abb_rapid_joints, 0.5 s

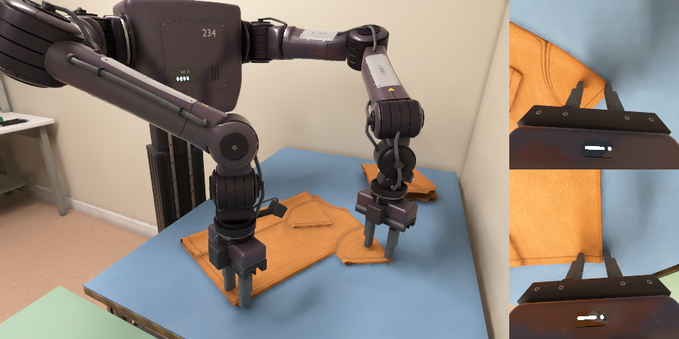R joints 91 21 -118 85 -62 3 60, 498 -103 19, 0 0 -100, 100 8 0, 37. L joints 89 32 -116 74 -64 6 48, 552 224 20, 0 0 -100, 100 9 0, 39. Torso joints 742. Base. Camera 887 -313 431, -78 50 -37, 54 84 0
T_ROB_R: MoveAbsJ [90.7,21.3,-118.1,85.0,-62.3,2.7,59.7], vmax, fine, tool0;
T_ROB_R: g_MoveTo 37.0;
T_ROB_L: MoveAbsJ [88.7,32.3,-115.8,74.3,-64.0,5.5,48.5], vmax, fine, tool0;
T_ROB_L: g_MoveTo 39.0;
Set_torso [741.7];
Set_base [0.0,0.0,0.0];

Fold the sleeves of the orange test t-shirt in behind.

T_ROB_R: MoveAbsJ [89.9,21.4,-118.2,84.6,-61.5,2.2,59.6], vmax, fine, tool0;
T_ROB_R: g_MoveTo 33.8;
T_ROB_L: MoveAbsJ [87.8,31.9,-116.0,73.2,-63.4,5.5,48.1], vmax, fine, tool0;
T_ROB_L: g_MoveTo 36.0;
Set_base [-0.1,0.0,0.0];
